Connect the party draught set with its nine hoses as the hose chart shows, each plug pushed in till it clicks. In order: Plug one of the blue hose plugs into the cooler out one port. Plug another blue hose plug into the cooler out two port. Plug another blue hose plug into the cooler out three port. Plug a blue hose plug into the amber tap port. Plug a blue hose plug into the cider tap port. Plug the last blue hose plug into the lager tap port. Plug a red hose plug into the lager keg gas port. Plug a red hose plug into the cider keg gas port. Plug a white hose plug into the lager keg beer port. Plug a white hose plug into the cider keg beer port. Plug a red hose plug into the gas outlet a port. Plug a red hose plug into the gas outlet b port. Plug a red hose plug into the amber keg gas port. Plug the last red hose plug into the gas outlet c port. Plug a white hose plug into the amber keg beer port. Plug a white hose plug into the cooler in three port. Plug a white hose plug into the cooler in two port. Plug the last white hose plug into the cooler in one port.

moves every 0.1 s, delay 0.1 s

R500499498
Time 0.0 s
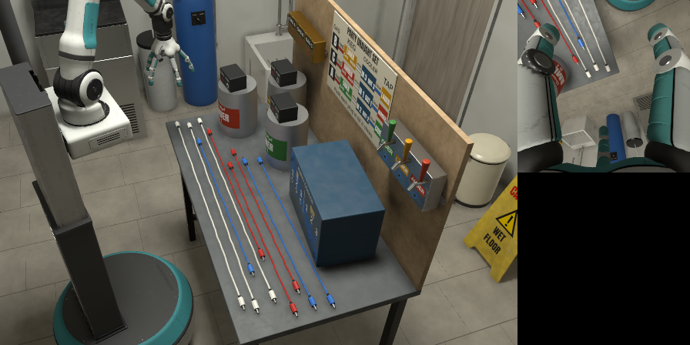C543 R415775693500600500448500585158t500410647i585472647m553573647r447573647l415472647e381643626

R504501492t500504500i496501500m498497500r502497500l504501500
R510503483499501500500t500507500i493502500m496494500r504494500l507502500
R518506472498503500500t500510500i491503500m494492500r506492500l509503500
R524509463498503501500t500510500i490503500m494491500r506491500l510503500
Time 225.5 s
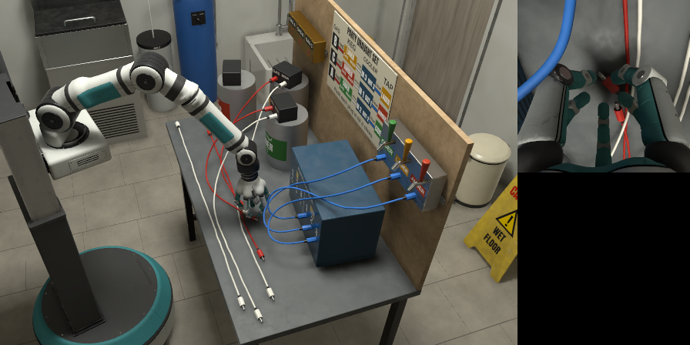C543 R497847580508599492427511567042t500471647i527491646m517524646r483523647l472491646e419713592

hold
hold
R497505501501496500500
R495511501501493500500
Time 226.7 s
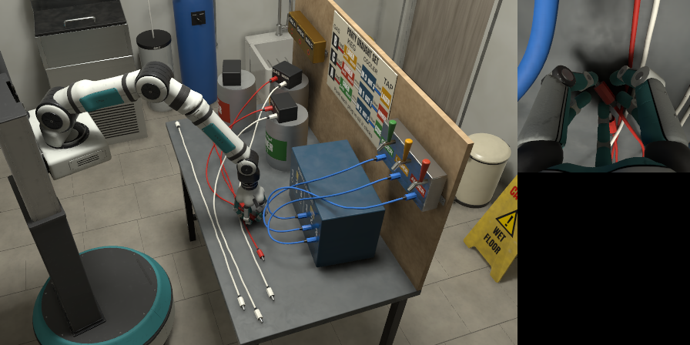C543 R495857580505600496418506558036t500474647i525492647m516521647r485521647l475492646e422720591

R497498501494501492500m499499499r501499499l501500499
R496497501491501488500
R497496502492500489500
R497497502494500491500
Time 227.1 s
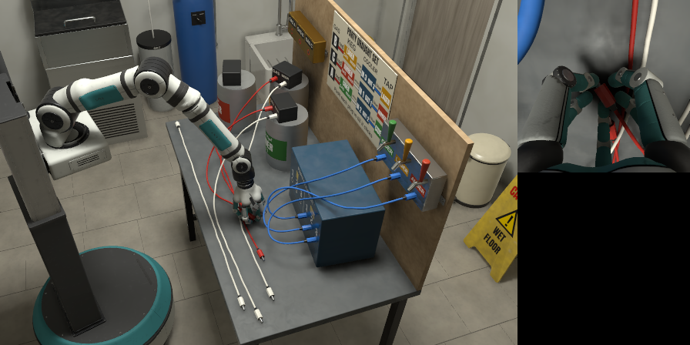C543 R495857580517598488420520557033t500476646i523492646m515520646r485520646l477492646e421716593

R498497501494500492500
R497497501495500493500
R497498501495500493500
R498498501495500493500
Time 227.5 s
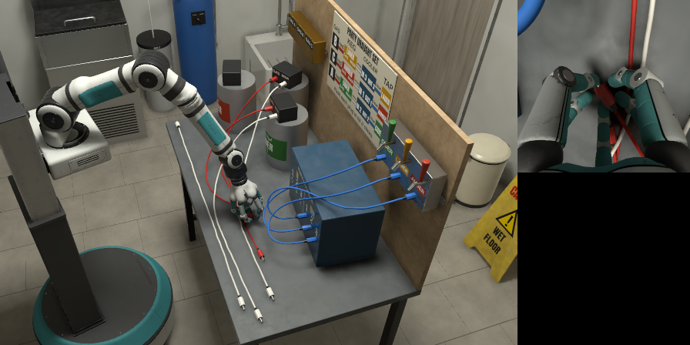C543 R494856581528594480424535554032t500476646i523492646m515520646r485519646l477492646e419713596

R498498501495500493500
R497498501495500493500
R497498501495500493500
R498497501495500493500
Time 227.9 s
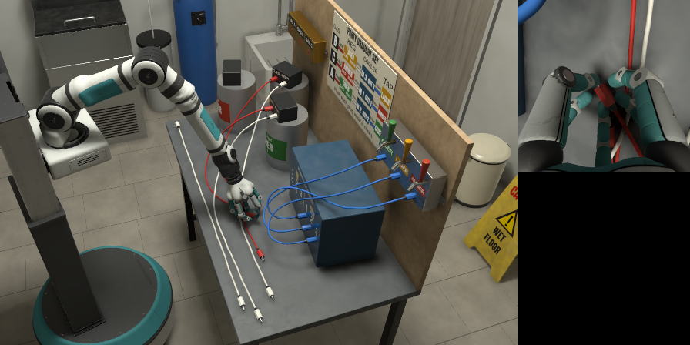C543 R494856581537589473428546551032t500476646i523492646m515519646r485519646l477492646e419712599

R498498501495500492500
R498498501495500492500
R497497501493500490500
R497496502491500487500
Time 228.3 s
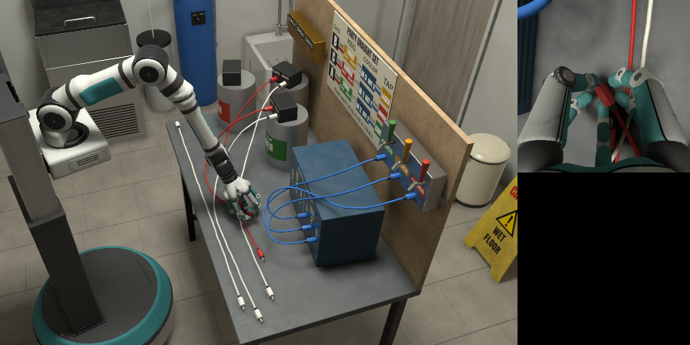C543 R494855581547582467433557547032t500476646i523492646m515519646r485519646l477492646e419712601

R496497503490500486500
R496497503490500485500
R497498502492500488500
hold
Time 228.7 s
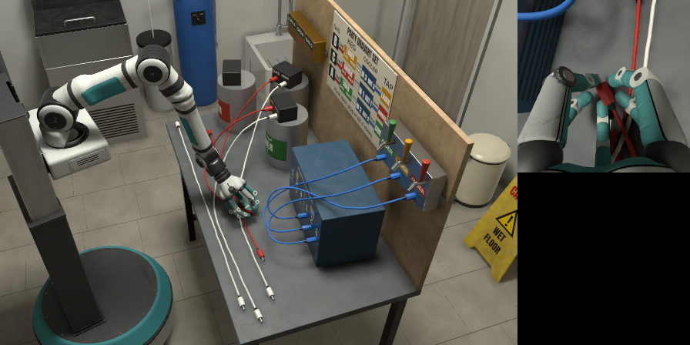C543 R493853582562566457447575538031t500476646i523492646m515519646r486517645l477492646e420716606

hold
hold
hold
Rt500503499i496502499m497496498r503500499l504502499
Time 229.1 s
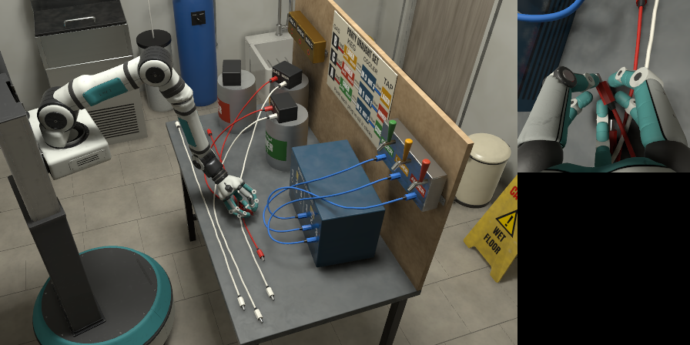C543 R493852582565561455451579536030t500476646i523492646m515519646r486516645l477492646e421717608

R498500499t500512495i484506492m490486492r510490493l516505492
Rt500521488i472509482m482476482r517480483l528509482
R499499499t500520488i474508482m482477481r517480482l526508482
Rt500509495i486504492m489488491r511489491l512504493
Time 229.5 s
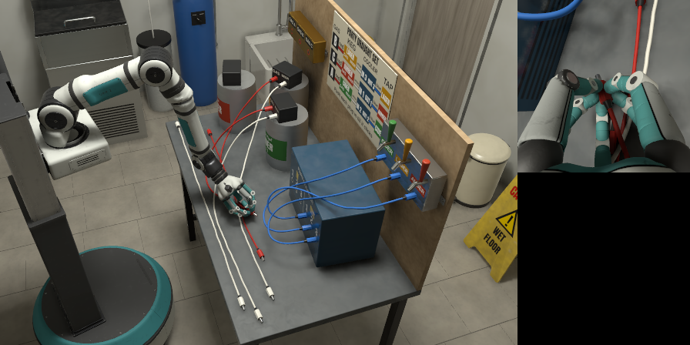C543 R493853582565561455450579536015t500485643i514495642m511512642r489510642l488496641e421717608

R500497499t500505497i491503495m492493494r508494495l507502496
R500496499t500508496i488504493m490490492r510491493l510504495
R499495499t500510494i485506490m488487489r513488490l514505491
R498491500t500512492i483506487m487485487r514486487l516506489
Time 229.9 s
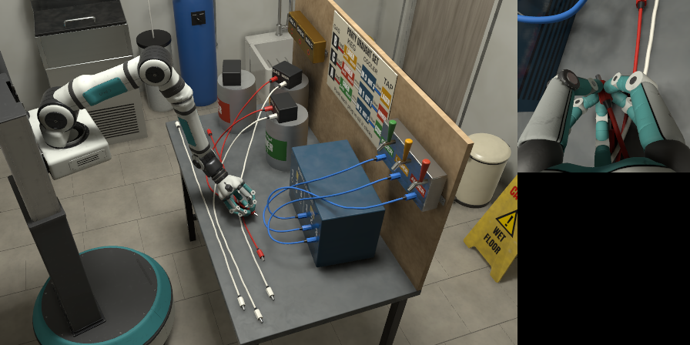C543 R493852582565561454450579536016t500484643i514495642m511512643r489511642l487496641e421717608

R497480500t500513492i481506487m486484486r515485486l517506488
R492471499499500501500
R477469497498500503500i481506487
R462472495498500506500m485484486l517506488
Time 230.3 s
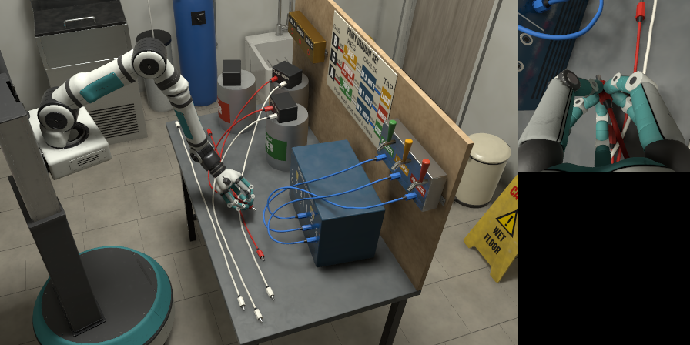C543 R490843582564561454449579535015t500485642i513495642m511512642r489510642l488496641e417710608

R450479495497500509500t500515490i478508483m483481482r517482482l521507484
R446484499497499511500t500517487i475509479m481478478r519479478l524508480
R454481514497496510500t500520486i472510476m480476475r521477475l527509477
R466475529497492507500
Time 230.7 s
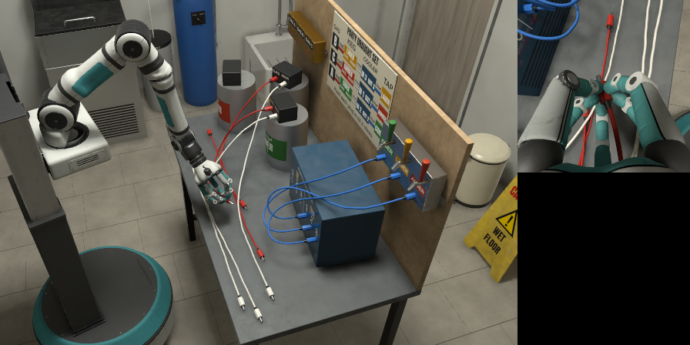C543 R469834582556568453439573531014t500486642i513496641m511511642r489510642l488496641e407695608

R483471541498489504500t500519486i472509476
R498469548499488501500
R508470550499488499500
R513471549500489498500
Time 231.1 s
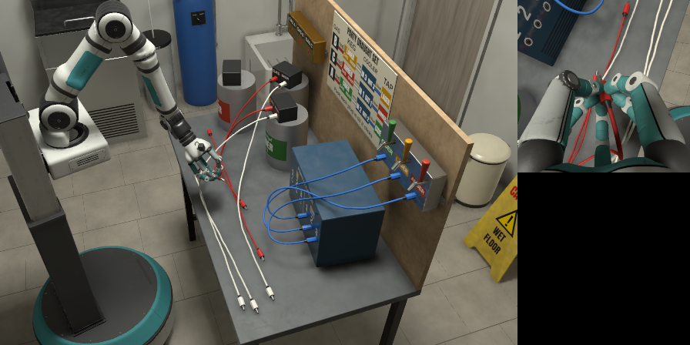C543 R464821600561568460432571518014t500486642i513496641m511511642r489510642l488496641e394683615

R516471549501490498500t500516489i475508480m481479479r519480479l524507481
R516471549501490498500t500511493i482506487m485484486r515485486l517505487
R516471549501490497500t500510493m485485486
R516471548502490497500
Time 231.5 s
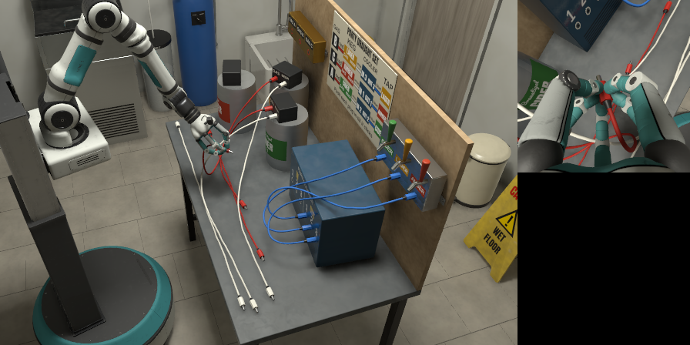C543 R471809623569566470432573507014t500486642i513495642m511511642r489510642l488496641e385678620

R517471548502491497500t500511493
R517471548502491497500
R516471548503491498500
R516471548503491498500
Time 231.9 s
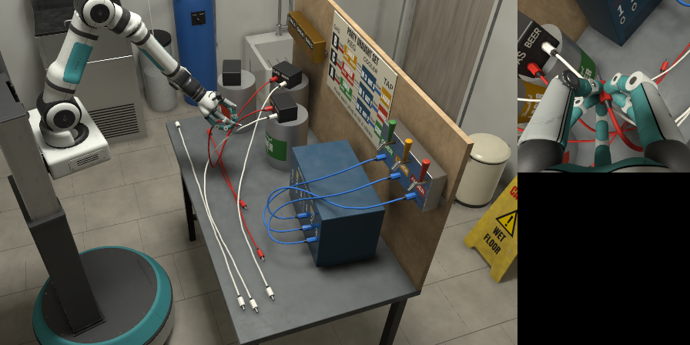C543 R479796645575564482435576500014t500485642i513495642m511511642r489510642l488496641e379676623

R517472548503492497500
R517472548503492497500
R517473548503492497500
R516474549503492497500
